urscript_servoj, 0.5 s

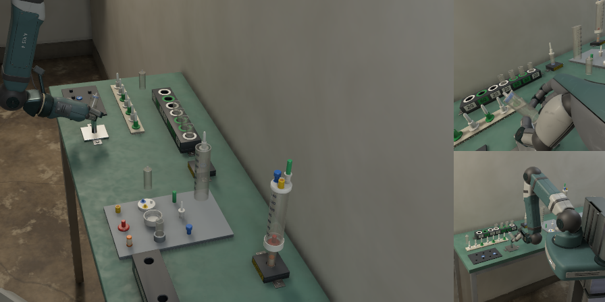R joints 66 61 135 -80 68, 284 -403 73, 76 -33 -56, -39 -92 0, 8, tips 18 31 106, 18 62 107, 6 45 65. Torso joints 772. Base. Camera -1209 -820 980, 83 2 -56, 6 -100 6
servoj([1.1435, 1.0610, 2.3644, -1.3895, 1.1841])
rq_move(235)
set_thumb([0.018, 0.031, 0.106])
set_index([0.018, 0.062, 0.107])
set_middle([0.006, 0.045, 0.065])
set_torso([0.772])
set_base([0.000, 0.000, 0.0000])

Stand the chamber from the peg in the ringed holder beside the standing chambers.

servoj([1.1053, 1.0587, 2.3082, -1.3314, 1.1863])
rq_move(246)
set_thumb([0.017, 0.032, 0.105])
set_index([0.019, 0.058, 0.106])
set_middle([0.006, 0.044, 0.065])
set_base([0.000, 0.000, 0.0001])
